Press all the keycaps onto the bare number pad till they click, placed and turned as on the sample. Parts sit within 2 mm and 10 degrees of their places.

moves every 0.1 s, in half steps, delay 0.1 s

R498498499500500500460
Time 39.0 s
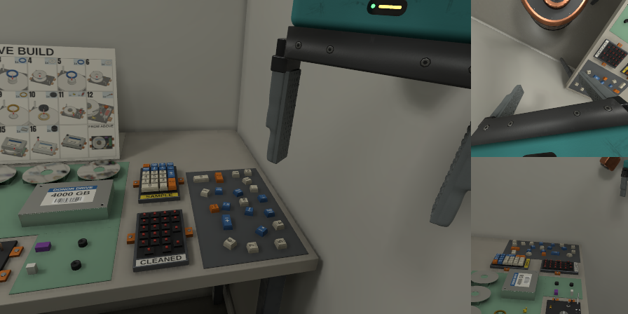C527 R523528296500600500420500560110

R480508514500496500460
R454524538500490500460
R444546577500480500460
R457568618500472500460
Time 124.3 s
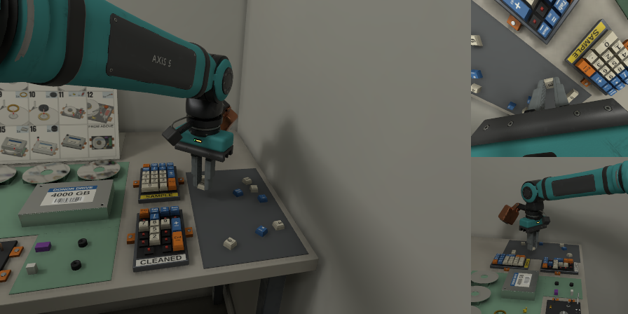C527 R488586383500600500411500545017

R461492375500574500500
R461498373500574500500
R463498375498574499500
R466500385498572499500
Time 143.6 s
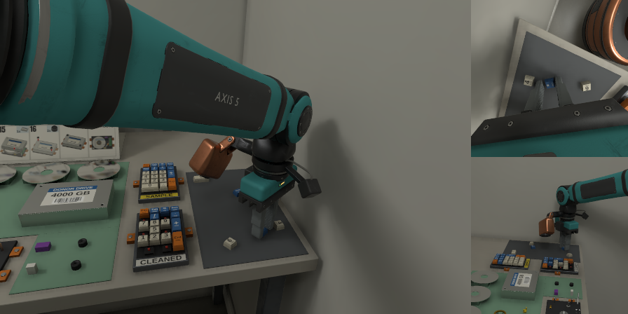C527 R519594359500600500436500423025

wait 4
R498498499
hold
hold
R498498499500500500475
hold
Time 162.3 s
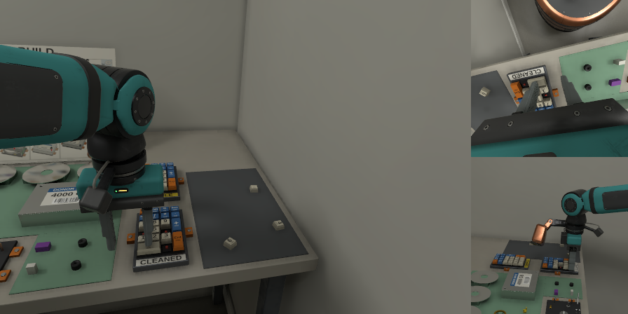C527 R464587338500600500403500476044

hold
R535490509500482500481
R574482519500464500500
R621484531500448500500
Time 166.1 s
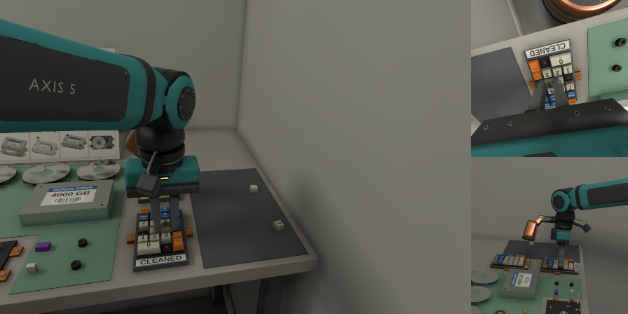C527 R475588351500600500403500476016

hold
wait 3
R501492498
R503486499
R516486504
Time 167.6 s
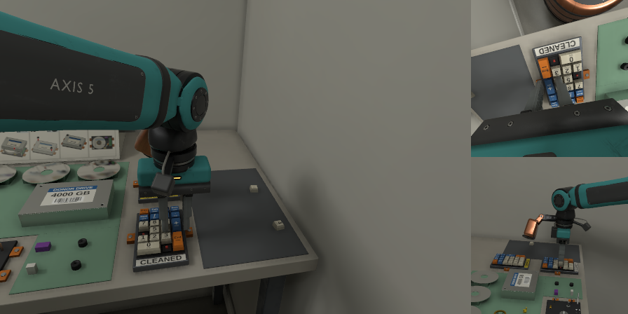C527 R479588352499600501403499476025

R499486497
R499482497
hold
R499490497
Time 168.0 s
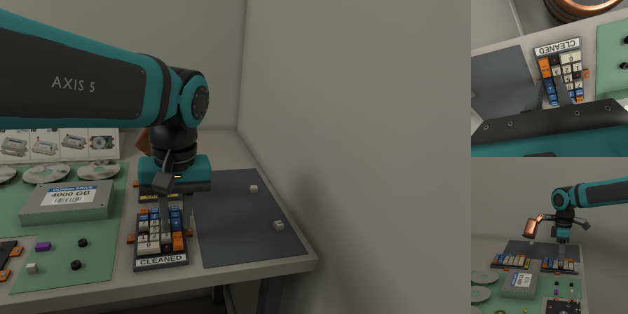C527 R479587352499600500403499476025

hold
hold
R522488527500504500522
R549482558500506500500
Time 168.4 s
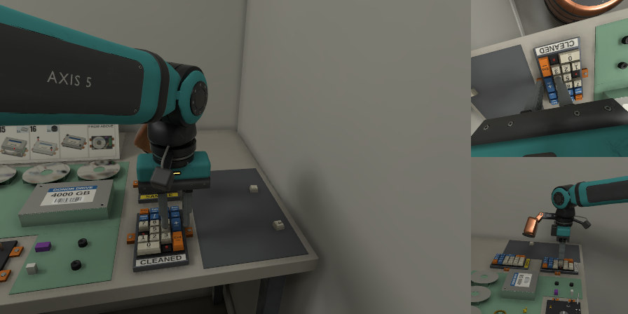C527 R479586352500600500403500476025

R577484597500508500500
R594492615500508500500
R603496625500510500500
R606498628501510498500
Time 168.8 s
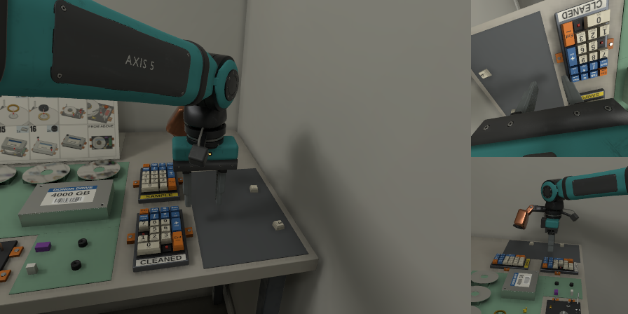C527 R490584365500600500402500480047

R602504623501510498500
R593514613501510498500
R572526588501508498500
R550534561501506498500
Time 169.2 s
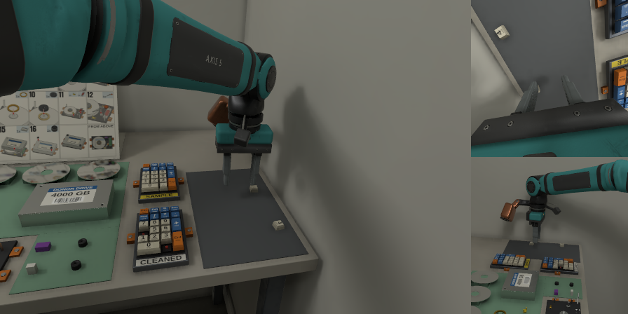C527 R510586389500600500401500487047

R527536531503504499500
R511534510
R502526501
R499518497500500500500
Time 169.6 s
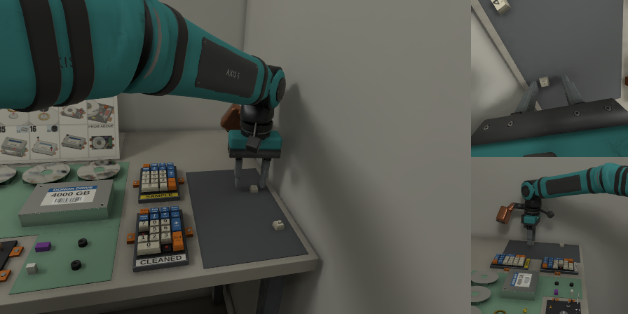C527 R515591395500600500401500489047

hold
hold
hold
hold
R501498498500500500460
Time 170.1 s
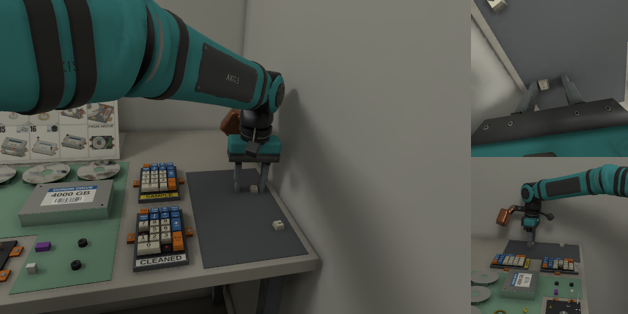C527 R515594395500600500401500489047

R501498498500500500460
R501498498500500500461
hold
hold
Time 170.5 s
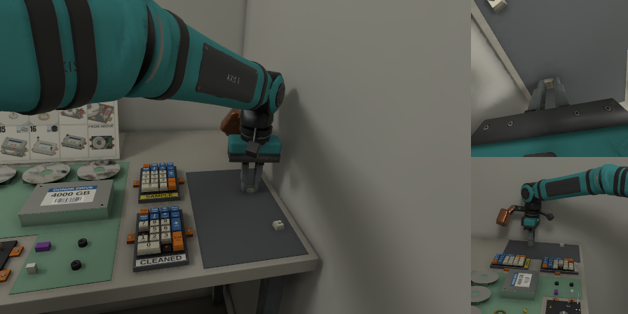C527 R515594395500600500401500489016

hold
R498488499
R498472499
R489454483
R470442455500496500500
R448446421500494500500
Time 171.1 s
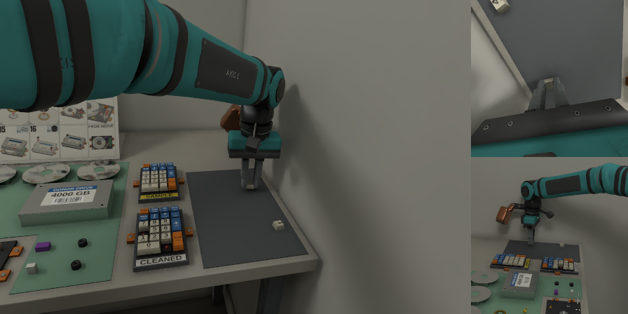C527 R514591395500600500401500489016

R429464393500492500500
R418484376500492500500
R412496370500492500500
R410498369500492500500
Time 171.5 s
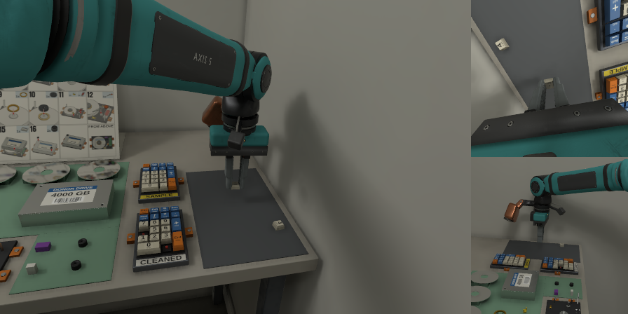C527 R504584379500600500401500485016

R410498369499492502500
R413498372499492502500
R417498378499492502500
R431502398
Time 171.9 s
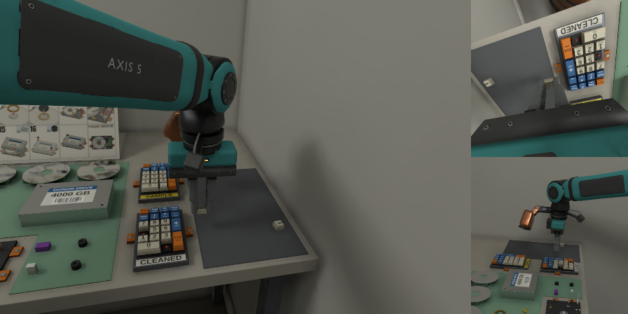C527 R490584360501600501402501481016

R447510423500494500500
R468518454
R485520477
R495516492
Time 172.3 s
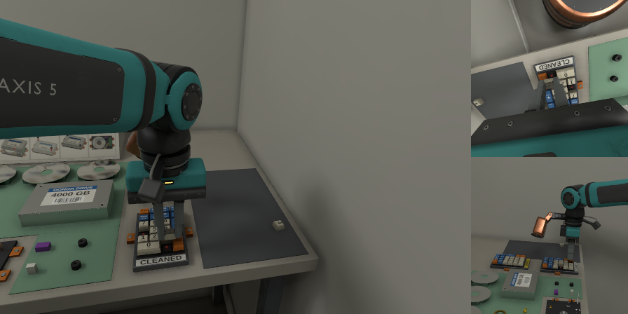C527 R479585343500600501403501477016

R499512497
hold
hold
R499500497500500500500
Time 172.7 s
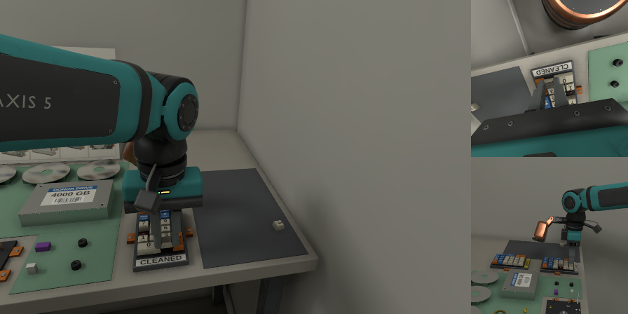C527 R478588341500600500403500476016

hold
hold
R501500498500500500510
R500500500500500500509
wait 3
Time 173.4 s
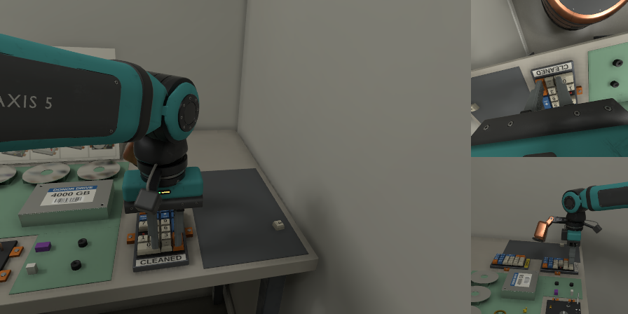C527 R478588341500600500403500476026

hold
R498492499
R502486501
R516486504
R528492504
R526506503
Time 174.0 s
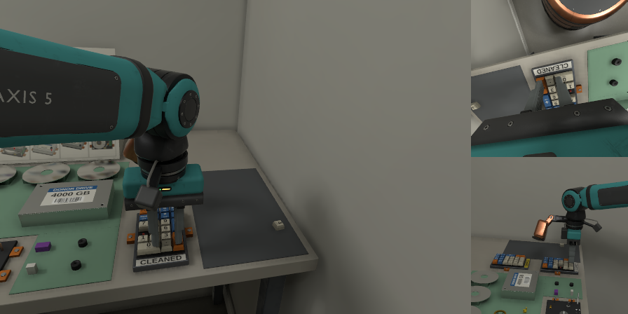C527 R478587342500600500403500476025

R515514501
R504522500
R500526500
R500526500
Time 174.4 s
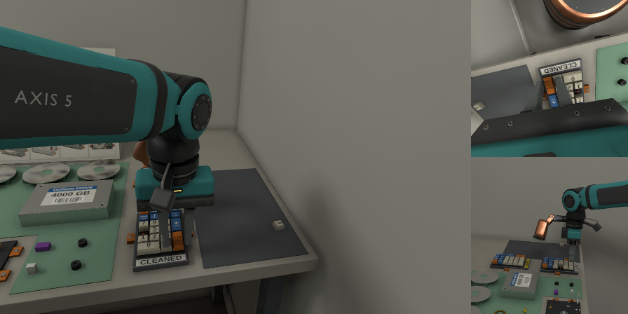C527 R482588342500600500403500476025

R500522500
R500504500
R500486500
R501482498
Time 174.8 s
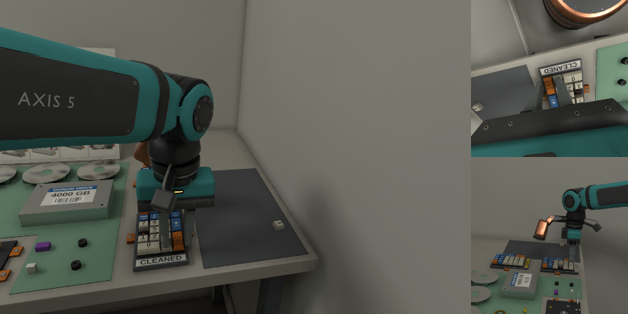C527 R482588342499600500403499476026

hold
hold
hold
hold
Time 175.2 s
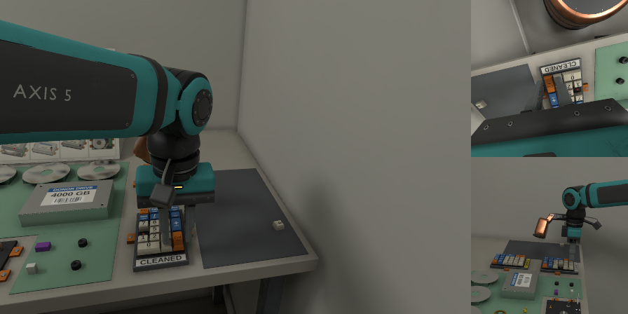C527 R482586342500600500403500476025

R526488512500496500540
R557482525500494500500
R591482542500492500500
R609490551500492500500
